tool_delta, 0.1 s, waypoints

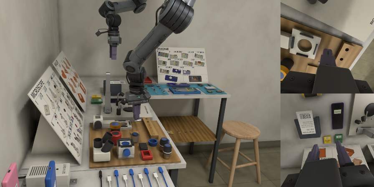R -150 253 1476, 0 100 0, 29 0 -96, 46. L 4 463 1081, 3 100 5, 94 -5 35, 0. Base. Camera 515, 2 31 95, 100 -5 0

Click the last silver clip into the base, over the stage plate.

R500499500500500501500 L543523463461531468501 B500500500
